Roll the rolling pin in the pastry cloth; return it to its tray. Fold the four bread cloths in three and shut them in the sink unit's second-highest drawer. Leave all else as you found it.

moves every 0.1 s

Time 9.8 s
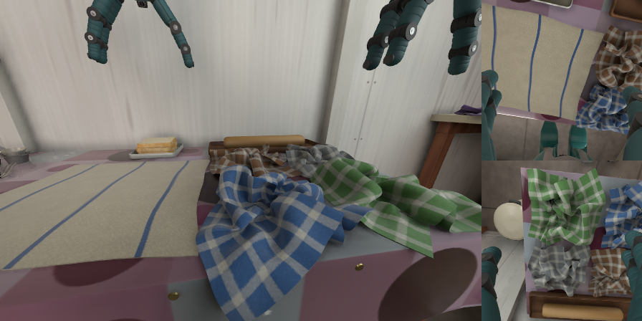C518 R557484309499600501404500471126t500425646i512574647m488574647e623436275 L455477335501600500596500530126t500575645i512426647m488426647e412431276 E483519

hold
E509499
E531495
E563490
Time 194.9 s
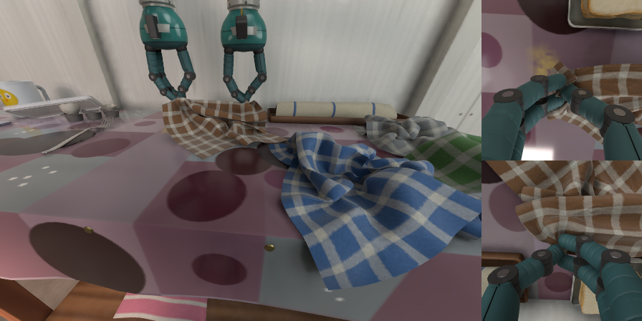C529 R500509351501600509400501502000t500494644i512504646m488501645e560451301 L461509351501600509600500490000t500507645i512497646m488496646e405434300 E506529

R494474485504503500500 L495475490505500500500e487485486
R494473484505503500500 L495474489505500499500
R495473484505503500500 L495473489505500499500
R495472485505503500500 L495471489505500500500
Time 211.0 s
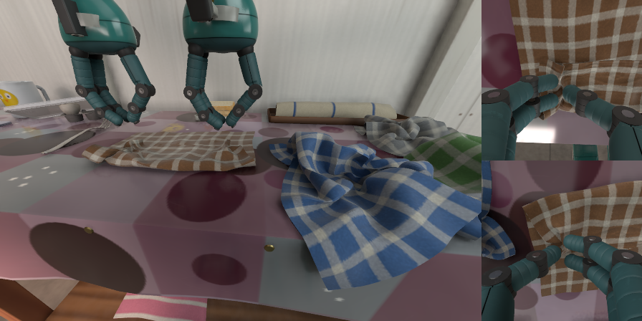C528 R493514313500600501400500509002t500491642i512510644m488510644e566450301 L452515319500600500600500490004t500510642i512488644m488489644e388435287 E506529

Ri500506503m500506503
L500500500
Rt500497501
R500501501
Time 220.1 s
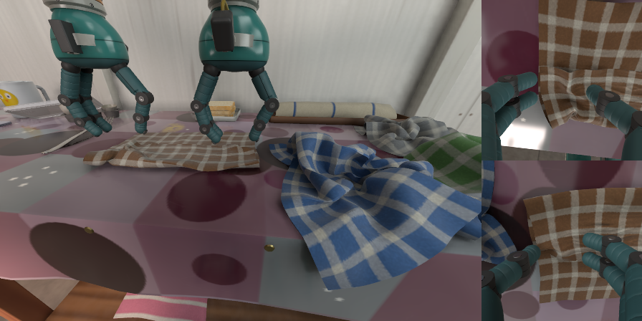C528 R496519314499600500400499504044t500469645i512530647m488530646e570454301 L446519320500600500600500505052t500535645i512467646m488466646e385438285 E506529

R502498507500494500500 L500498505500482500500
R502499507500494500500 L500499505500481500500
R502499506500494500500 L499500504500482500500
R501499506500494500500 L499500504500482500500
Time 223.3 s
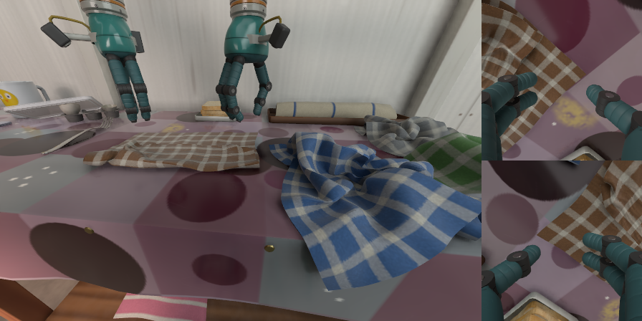C528 R502516338500600500425500434044t500469645i512530647m488530646e567455301 L444516336500600500436500577052t500535645i512467646m488466646e391435290 E506529

L500500502501493501500
R500500501500499499500 L500500501500497500500
hold
R500500500500500500500
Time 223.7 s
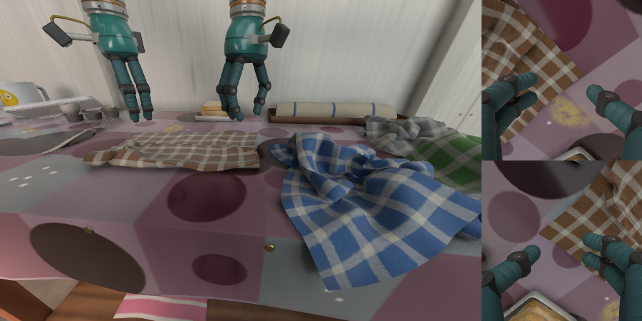C528 R502516338501600500426500433044t500469645i512530647m488530646e567455301 L444516337500600500433500574052t500535645i512467646m488466646e391435290 E506529

hold
R500501500t500504500i500495500m500495500 L500501500t500493500i500507500m500507500
R500503500 L500503500t500488500i500512500m500512500
R500505500t500504500i500495500m500495500 L500505499t500489500
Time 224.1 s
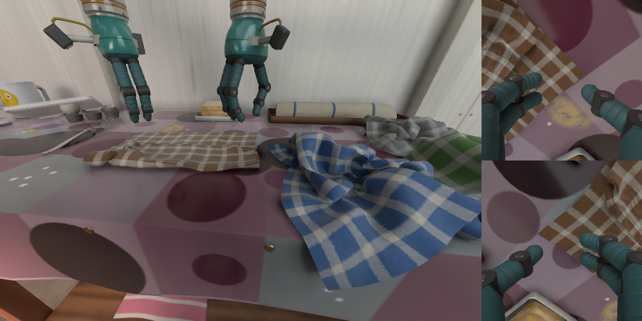C528 R502516338500600500426500433037t500472645i512526647m488526646e567456301 L444517337500600500433500574036t500527645i512474646m488474646e391436291 E506529

R500508499t500504500i500495500m500495500 L500508499t500493498i500506499m500506499
R500510499t500504500 L500510499t500499500i500501500m500502500
R500510499t500502500i500499500m500501500 L501510500t500493498i500506499m500506499
R500509499t500506499i500495499m500495499 L501510500t500482494i500513496m500514496
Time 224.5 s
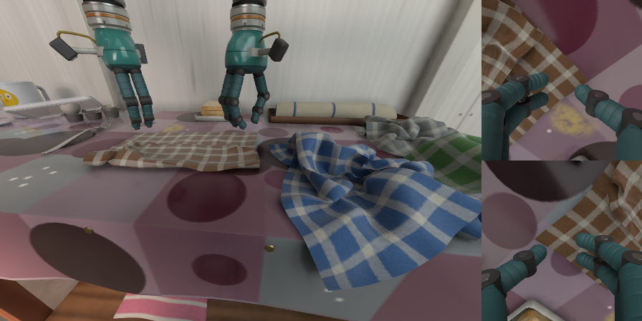C528 R502520338500600500426500433030t500475645i512523647m488523646e567458301 L445521336500600500433500574027t500522644i512478646m488478646e391437291 E506529

R501510499t500502500i500499500m500499500 L500510500t500499500i500501500m500501500
R501509500t500505499i500496499m500496499 L500509499t500506503i500496502m500496502
R500507500500500501500t500499501i500501501m500501501 L501507499t500510504e502498501
R500504500 L501504500
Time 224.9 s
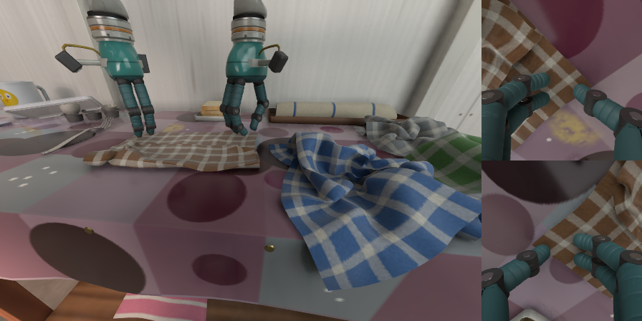C528 R502524337500600500426499433025t500479645i512520646m488521646e567460301 L445525336500600500433500574025t500522645i512479647m488479647e392438292 E506529

Lm500499500
Ri500501500 L500500500
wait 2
L500501500
R500502500 L500502500
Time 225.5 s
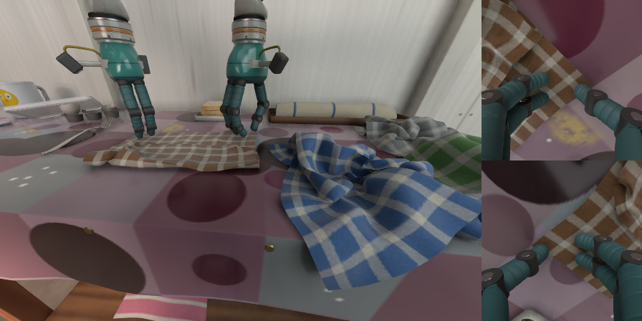C528 R502524338499600500426499433027t500477646i512522647m488522647e568460301 L445525336500600500433500574026t500522645i512479647m488479647e392438293 E506529

R500503500 L500503500
R500504500 L500503500
R500503500 L500503500
R500503500 L500504500
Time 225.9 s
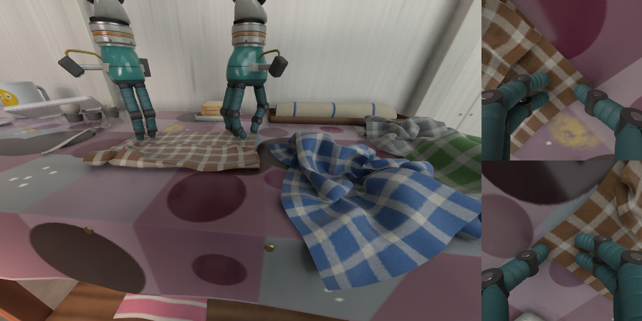C528 R502525338499600500426499433027t500477646i512522647m488522647e568461301 L445527336500600500433500574026t500522645i512479647m488479647e392438293 E506529

R500504500 L500504500
L499504500i500499500
hold
L499504501
L499504501500500500500m500498501
hold
